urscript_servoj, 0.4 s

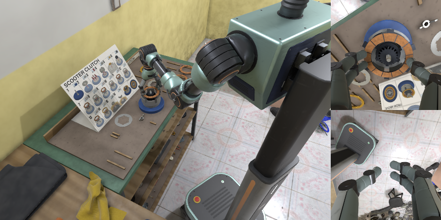R joints -21 20 136 19 -112 66, 286 -277 158, 1 0 -100, 64 -77 1, 16, tips 0 -17 146, 12 16 147, -12 16 147. L joints 28 -7 74 -5 -102 -88, 563 185 124, 0 -1 -100, 0 100 -1, 75, tips 0 49 145, 12 -43 147, -12 -43 147. Torso joints 891. Base. Camera -291 648 940, 59 -38 -71, -55 -83 -1
servoj([-0.3730, 0.3439, 2.3790, 0.3403, -1.9567, 1.1450]) # right
rq_move(223) # right
set_thumb([0.000, -0.017, 0.146]) # right
set_index([0.012, 0.016, 0.147]) # right
set_middle([-0.012, 0.016, 0.147]) # right
servoj([0.4897, -0.1149, 1.2890, -0.0956, -1.7793, -1.5369]) # left
rq_move(103) # left
set_thumb([0.000, 0.049, 0.145]) # left
set_index([0.012, -0.043, 0.147]) # left
set_middle([-0.012, -0.043, 0.147]) # left
set_torso([0.891])
set_base([0.000, 0.000, 0.0000])

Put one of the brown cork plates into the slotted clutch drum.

set_index([0.012, 0.016, 0.146]) # right
set_middle([-0.012, 0.015, 0.147]) # right
servoj([0.4824, -0.1108, 1.2469, -0.0913, -1.7282, -1.5344]) # left
rq_move(133) # left
set_thumb([0.000, 0.035, 0.145]) # left
set_index([0.012, -0.033, 0.146]) # left
set_middle([-0.012, -0.033, 0.146]) # left
